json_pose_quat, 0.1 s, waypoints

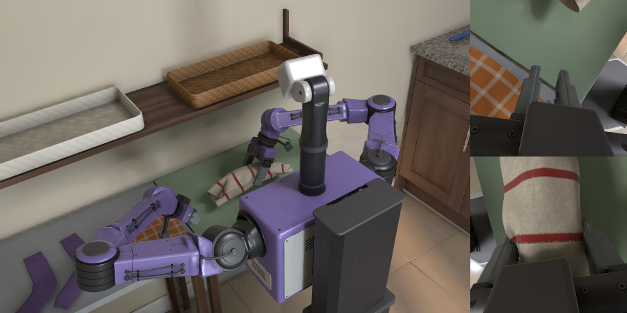R 448 -74 101, 4 47 -88, 100 -7 0, 76. L 407 179 71, 24 -53 -82, -91 -42 1, 22. Base. Camera -652 604 1135, 70 -40 -59, -53 -85 -6
{"right": {"position": [0.448, -0.074, 0.101], "rotation": [0.165, -0.708, -0.663, -0.179], "gripper": 0.076}, "left": {"position": [0.407, 0.179, 0.071], "rotation": [0.166, 0.803, -0.513, 0.254], "gripper": 0.022}, "base": [0.000, 0.000, 0.000]}

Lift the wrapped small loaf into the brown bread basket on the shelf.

{"right": {"position": [0.428, -0.081, 0.142], "rotation": [0.167, -0.705, -0.666, -0.178], "gripper": 0.073}, "left": {"rotation": [0.167, 0.799, -0.518, 0.255]}}
